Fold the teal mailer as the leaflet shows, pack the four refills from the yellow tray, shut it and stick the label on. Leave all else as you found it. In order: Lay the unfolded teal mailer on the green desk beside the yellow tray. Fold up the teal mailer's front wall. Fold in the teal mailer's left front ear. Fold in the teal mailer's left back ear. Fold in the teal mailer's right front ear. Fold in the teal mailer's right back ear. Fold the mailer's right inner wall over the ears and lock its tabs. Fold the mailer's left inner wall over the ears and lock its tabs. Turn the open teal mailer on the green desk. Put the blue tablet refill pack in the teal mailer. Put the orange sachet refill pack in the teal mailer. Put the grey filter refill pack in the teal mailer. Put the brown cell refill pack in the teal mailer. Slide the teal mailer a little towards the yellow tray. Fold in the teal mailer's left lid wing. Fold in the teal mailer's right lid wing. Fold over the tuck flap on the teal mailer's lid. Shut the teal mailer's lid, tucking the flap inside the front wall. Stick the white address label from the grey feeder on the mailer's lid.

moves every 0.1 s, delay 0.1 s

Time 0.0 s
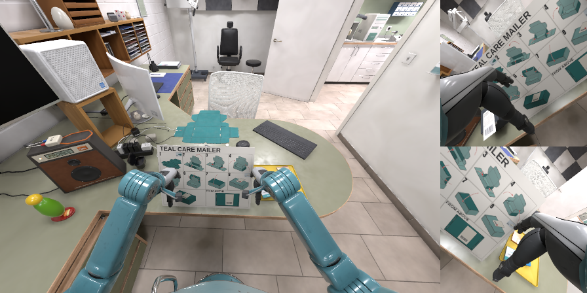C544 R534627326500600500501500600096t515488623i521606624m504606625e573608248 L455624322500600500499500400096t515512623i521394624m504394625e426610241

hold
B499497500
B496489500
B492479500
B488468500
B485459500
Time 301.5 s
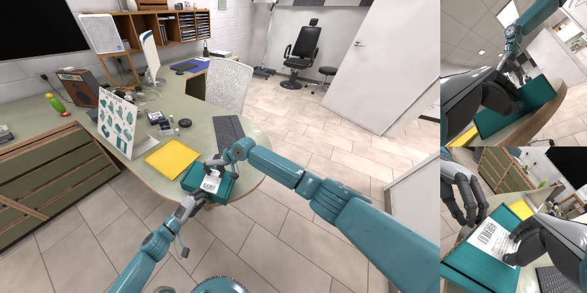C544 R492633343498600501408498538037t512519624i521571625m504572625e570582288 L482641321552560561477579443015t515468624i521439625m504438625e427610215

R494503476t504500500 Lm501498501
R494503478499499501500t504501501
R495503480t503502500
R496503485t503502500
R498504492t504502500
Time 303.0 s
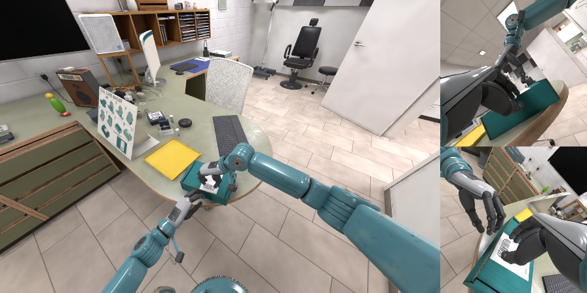C544 R490626333498600501407497537033t517523624i521571625m505572625e574582286 L479634316552560561477579442016t515469624i521439625m504437626e420607210

R519485515 L496477495
R523487516 L490478498
R532491518 L481480505
R538494519 L475482510
R539495519 L473483512
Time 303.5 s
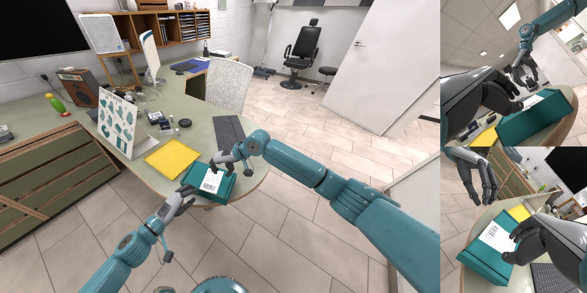C544 R505620341497600501407497536034t515522624i521571625m505572625e582578287 L471623317552560561477578442016t515469624i521439625m504437626e408603211

R530496515 L478486509
R515498507 L489493504
R504499502
hold
hold
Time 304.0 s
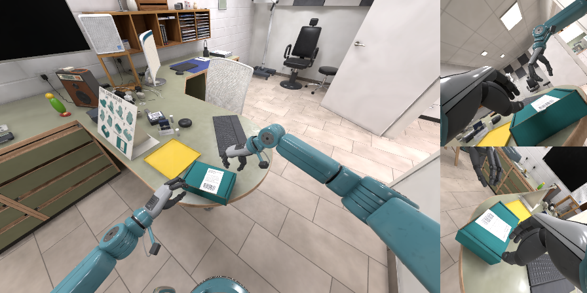C544 R513619345497600501407497536034t515522624i521571625m505572625e586576287 L465619319552560561477579442016t515469624i521439625m504437626e402600213

R505496498t500494500i500505500m500505500 L495496501t500506500i500493500m500494499
R510491496t500489500i500511500m500511500 L489492502t500512500i500487500m500489499
R513488495t500484500i500516500m500516500 L486490502t500516500i500483500m500484500
R512488495 L486490502t500516500i500484500m500484500
R512488495 L487489502
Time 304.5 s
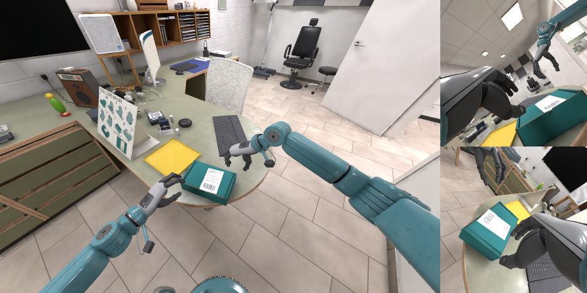C544 R517614344498600501407497536062t515508624i521586626m505586625e591575285 L460616320552560561477579442046t515483624i522422625m504422625e397597214

R512489495 L487490502m500495500
R513489495 L487490502
R511489495 L488490502
R507493497 L492494501
hold
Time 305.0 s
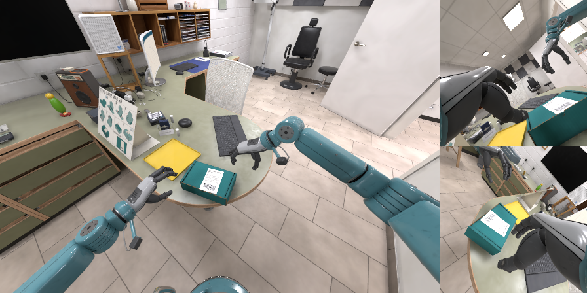C544 R523609341498600501407497536067t515506624i521588626m505588625e596573283 L454611321552560561477579442057t515489624i522417625m504417625e392593214

hold
hold
hold
hold
hold
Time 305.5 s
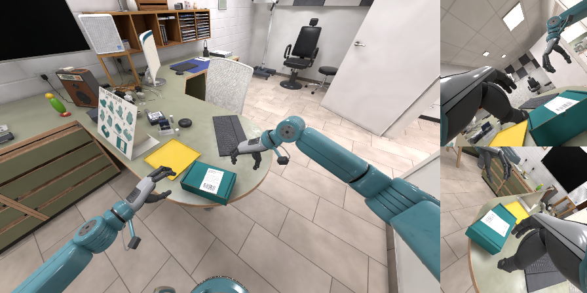C544 R523609341498600501407497536067t515506624i521588626m505588625e596573284 L454611321552560561477579442057t515489624i522417625m504417625e392593214

hold
hold
hold
hold
hold
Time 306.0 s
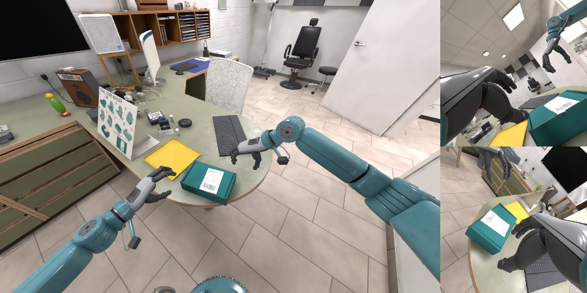C544 R523609341498600501407497536067t515506624i521588626m505588625e596573283 L454611321552560561477579442057t515489624i522417625m504417625e392593214

done
